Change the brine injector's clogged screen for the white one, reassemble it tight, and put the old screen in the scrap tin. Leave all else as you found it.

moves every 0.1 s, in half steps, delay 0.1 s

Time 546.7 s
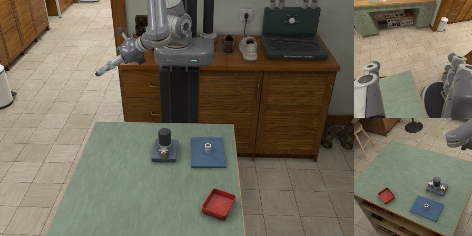C533 R428671616425557534541499591152t500408676i530590678m500590678r470590678e475569669

hold
Ri500503499r500503499
Ri500513494r500513494
Ri500521490r500521490
Ri500528482r500528482
Ri500521485r500521485
Ri500512490r500512490
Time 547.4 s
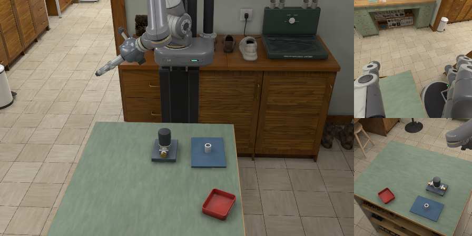C533 R428671616425557534541499591152t500408676i530611668m500590678r470611668e475569669

hold
Ri500508494r500508494
Rt500501500i500507494m500499500r500507494
R503502499494502500500t500509500m500491500
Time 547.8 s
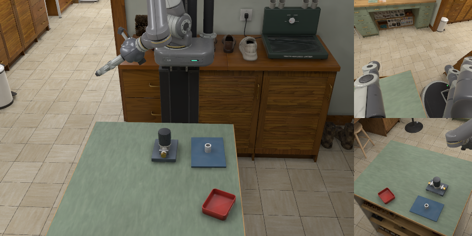C533 R428671616425557534541499591152t500407676i530619662m500590678r470619662e475569669

R506502496483508500500t500512500m500488500
R513506490462518498500t500511500m500489500
R520510482442528494500t500509499m500490499
R526514478426540490500t500508499m500489499
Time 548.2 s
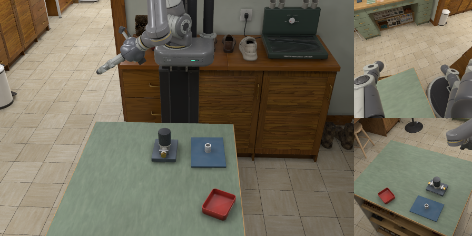C533 R430672615428562530547512587137t500418676i530625657m500579679r470625657e476568672

R530516473418550485500t500507500m500489500
R531520469418558479500t500507500m500488500
R531520469426564471500t500507500m500488500
R532520467434572466500t500507500m500488500
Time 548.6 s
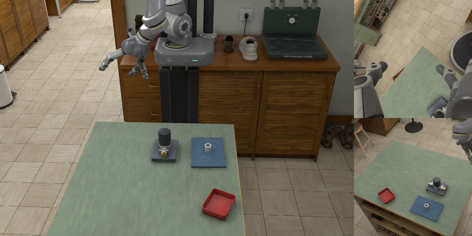C533 R437676608442581512576548545117t500426676i530625657m500566678r470625657e482565681

R533520466443580460500t500508500m500488500
R532522463455584456500t500508500m500488500
R532524463468588455500t500509500m500489500e453510484
R532526461477594459500t500510500m500495500e442516473
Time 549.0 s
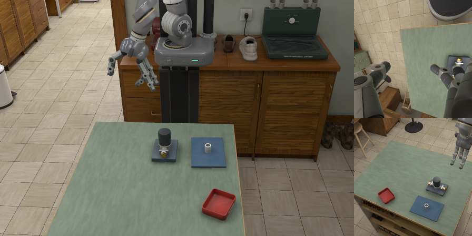C533 R444681602466594500592534482097t500433676i530625657m500553678r470625657e482564684

R534526462486598464500t500510500m500496500
R539526461491596473500t500510500
R538524463496592483500t500509500
R535524466498590488500t500504500
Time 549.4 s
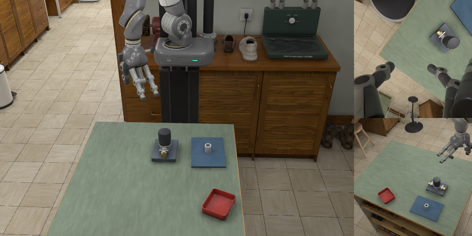C533 R453687592495600500552502414078t500444676i530625657m500545678r470625657e471568677

R534524468498586493500t500503499i500499501m500492499r500499501
R534522468499584497500i500499500m500499500r500499500
R536522469500582500500t500502500m500498500
R535522466499582502500t500504500i500501499m500504500r500501499e505512465
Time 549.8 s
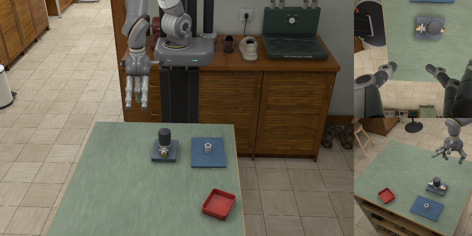C533 R461692585500600501486501401068t500449676i530624658m500541678r470624658e470571668

R535522466497584501500i500505496m500503500r500505496
R534522468498586499500i500505496r500505496
R537522467498586499500
R537522467500586500500
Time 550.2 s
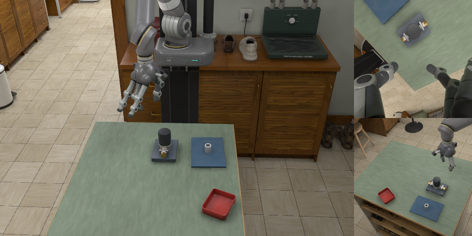C533 R468697578500600501429500430068t500453676i530624657m500544678r470624657e473574660

R535522466500586500500
R534522468497586501500
R534522468497582501500
R529518475500568500500e517514474
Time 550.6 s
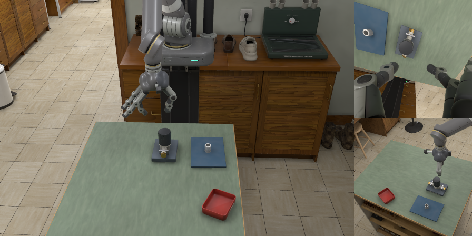C533 R476702570500600501401500489068t500453676i530623658m500544678r470623658e478577651

R518512481500546500500e509510482
R508506490497526501500e507504492
hold
hold
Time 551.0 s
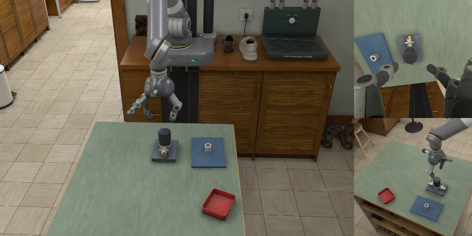C533 R480705566500600500404500528068t500453676i530623658m500544678r470623658e481580647

hold
R500500500
R502502501500508500500t500502500i500501499m500497500r500501499
R502508501500520500500t500505499i500499501m500492499r500499501
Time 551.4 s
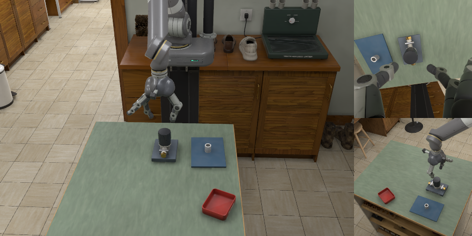C533 R481705566500600500404500529068t500453676i530623658m500544678r470623658e481579647

R503518499501540498500t500502500i500501499m500497500r500501499
R504530500501566498500i500502498m500501500r500502498
R506540500500584500500
R508544501499594502500
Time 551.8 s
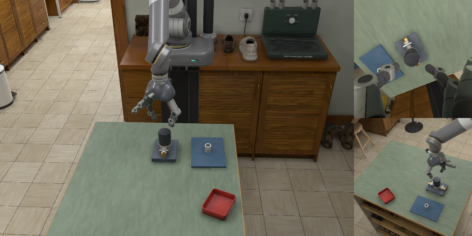C533 R481709566501600500418500557061t500456676i530623659m500540678r470623659e483581644

R506546500499598502500i500503497r500503497
R504548500500596500500e524520473
R502546501500590500500
R500542500500578500500e538520474
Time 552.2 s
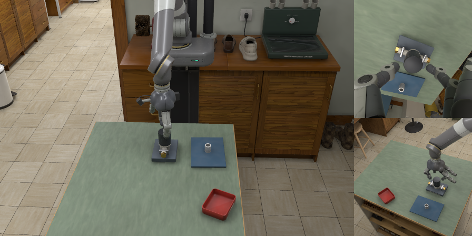C533 R483721566501600501486500599064t500455676i530622659m500542678r470622659e489585639

R500534500499560502500e550518477
R500522500499538502500e544514485
R500512500500520500500e529508492
R498504499500508500500
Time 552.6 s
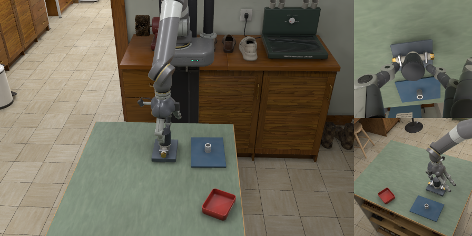C533 R483727566500600500525499597064t500455676i530622659m500542678r470622659e498588634

hold
R502500501
hold
hold
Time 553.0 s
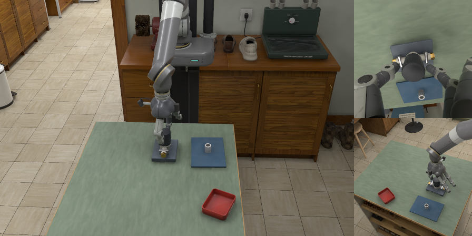C533 R483728566500600500528499596064t500455676i530622659m500542678r470622659e500589633

Rt500503500i500503498m500497500r500503498
R501500503t500505500m500495500e510500502
Re514500501
R499500502499498502500t500505500m500495500
Rt500505500m500496500e511500500
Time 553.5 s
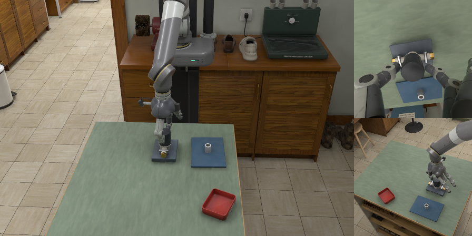C533 R483728566500600500528500596057t500458676i530624657m500539678r470624657e501589633

R500500500500498500500t500505500m500496500e513502499
R500500500500494500500t500505500m500496500e511502500
R500500500500486500500t500505500m500496500e506502500
R500500500500468500500t500499500m500496500
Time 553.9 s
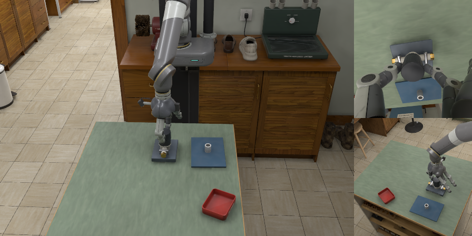C533 R483728566500600500525500597049t500463676i530625657m500535678r470625657e504589633

R500500500500450500500t500505499i500499501m500493499r500499501
R500500500500422500500t500514496i500494505m500480494r500494505
R500498500500400500500t500523493i500493506m500468489r500493506
R500498500501390498500t500524492i500492506m500467487r500492506
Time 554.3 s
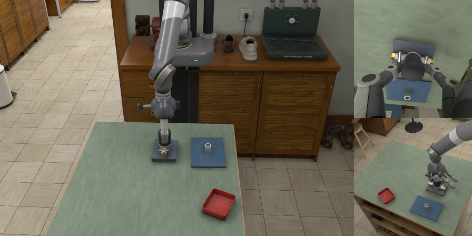C533 R483728566499600500486500599045t500464676i530623658m500533678r470623658e501589634

R498498499501388498500t500525492i500492506m500466487r500492506
R500498500500388500500i500492506r500492506
R500498500498390499500t500524493i500492505r500492505e455496506
R500498500498388499500i500492505r500492505
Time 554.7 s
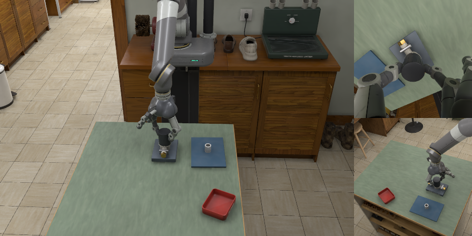C533 R483728566500600501422499563044t500465675i530615664m500532677r470615664e492588634

R500498500500390500500t500523493i500492505m500465487r500492505
R500498500500390500500i500492505r500492505
R500498500501390498500i500492505r500492505
R500498500501390498500i500491504r500491504e454508503
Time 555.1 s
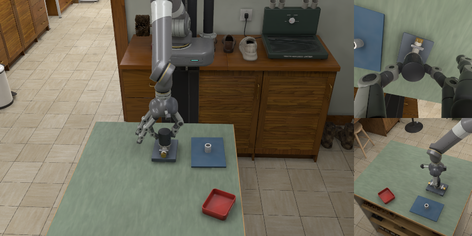C533 R483728566499600500404499472044t500466675i530604671m500532678r470604671e483588635

R501498498500390500500
R502498501500390500500
R502498501501390498500i500498501r500498501
R502498501503388499500
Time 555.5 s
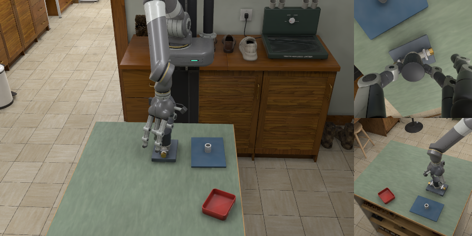C533 R483728566499600499458499409044t500466675i530595675m500532678r470596675e474589636

R502498501502390501500
R502498501500392500500e460512504
R502498501501394498500
R502498501500394500500
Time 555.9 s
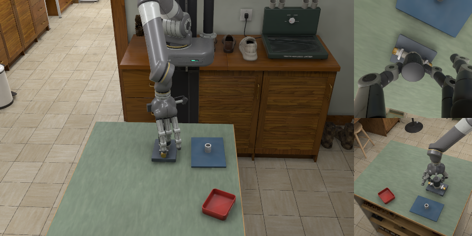C533 R483728566500600500541500409044t500465675i530595676m500532678r470595676e466592637

R503498503502396501500
R503498503502396501500
R501498503500398500500
R501498503500400500500e469518503
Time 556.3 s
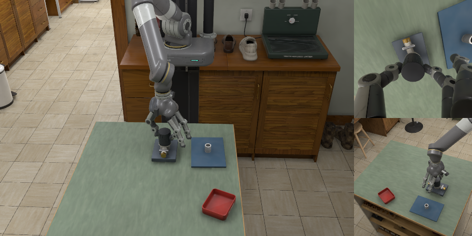C533 R483728566500600500591500458044t500465675i530595676m500532677r470595676e459595638

R501498503502400501500
R501498503502400501500
R501498503500400500500
R500500504500398500500e455530504
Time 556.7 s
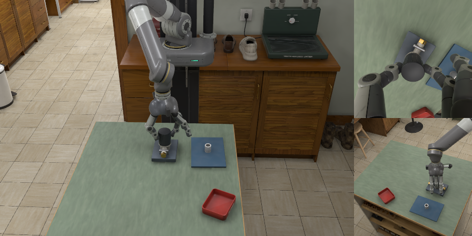C533 R483728566500600500590500544044t500465676i530595676m500532678r470595676e453598638

R500500504500396500500e424558507
R499500502500402500500e417572508
R499500502500422500500e448550506
R499500502500446500500
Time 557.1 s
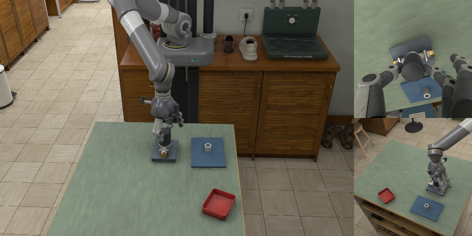C533 R483728566500600500533500594044t500465676i530595676m500532678r470595676e439609640

R499500502500474500500
hold
hold
Rt500517495m500475492
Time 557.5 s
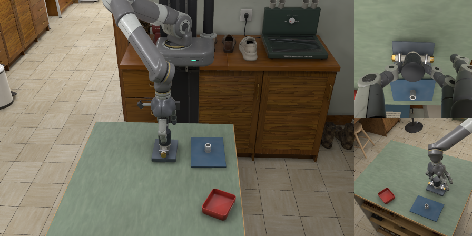C533 R483728566500600500508500600044t500465676i530595676m500532677r470595676e437611640

Rt500505499m500492499
R499498502500502500500t500499500m500501500
R500500500500512500500t500498500m500502500
R500502500500548500500t500497500m500503500e536464497
R499500502500586500500t500496500i500502499m500504500r500502499e576428493
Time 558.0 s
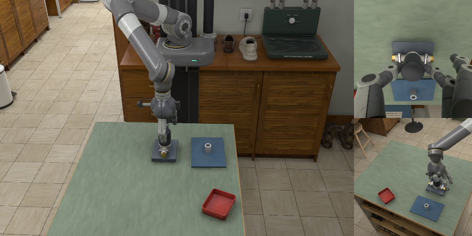C533 R483727566500600500512500599048t500463676i530595676m500534678r470595676e437611640

R502498501499604502500t500496500i500515492m500504500r500515492e600420492
R502498501499610502500i500517491m500504500r500517491e609430489
R498496499500608500500i500517490m500502500r500517490e588452494
R499496497500606500500i500515490r500515490
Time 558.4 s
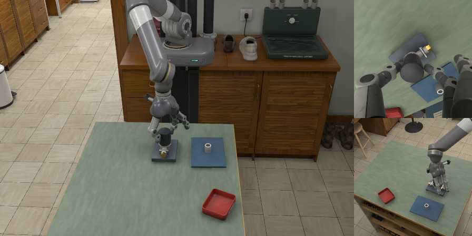C533 R483728566500600500576500565055t500459676i530605671m500538678r470605671e457596638

R498498499500606500500i500513490r500513490
R498500499500604500500i500510492r500510492
R501500503500604500500i500506495r500506495
R502500501500606500500
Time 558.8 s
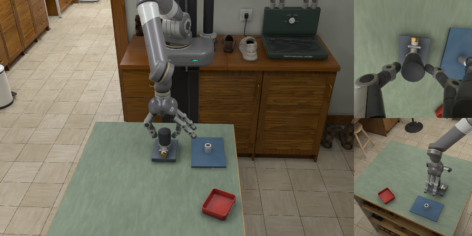C533 R483727566500600500599500488057t500459676i530621660m500539678r470621660e467592637

R500500500500610500500
R500500500500610500500
R500498500500608500500
R499500502500610500500
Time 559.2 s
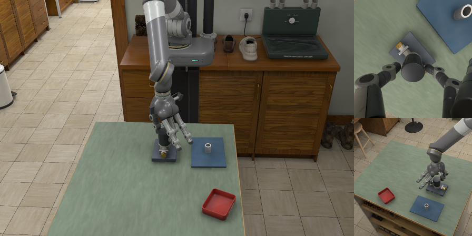C533 R483728566500600500557500418057t500459676i530625657m500539678r470625657e475589636

R499500502500610500500
R502500501500612500500
R502498501500612500500
R500500500500614500500
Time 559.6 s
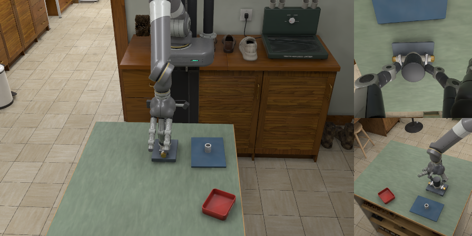C533 R483728566500600500474500403057t500459676i530625657m500539678r470624657e484588635

R500500500500614500500
R500500500499614502500
R500500500499616502500
R500500500500614500500
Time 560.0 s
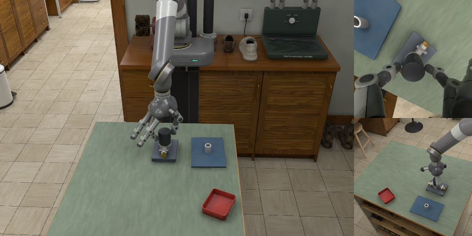C533 R483727566500600500409500459057t500459676i530625657m500539678r470624657e494588635

R500500500500614500500
R500500500500614500500e538506496
R502500501500614500500
R500500500500614500500
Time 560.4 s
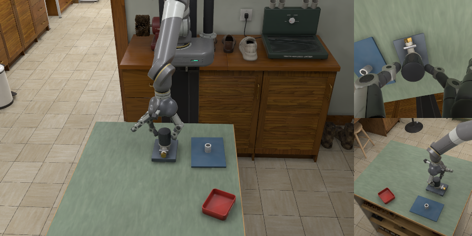C533 R483727566500600500411500546057t500459676i530625657m500539678r470624657e503589634

R500500500500616500500
R500500500500614500500
R500500500502610501500
R500500500501586503500
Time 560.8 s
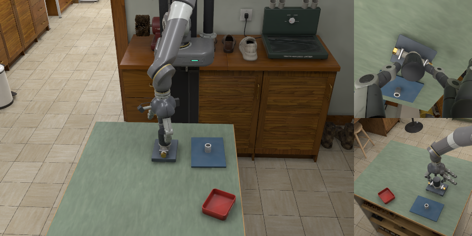C533 R483727566501600500481501598057t500459676i530625657m500539678r470624657e513592633

R500502500499556502500
R500500500500528500500
R497500501500508500500
hold
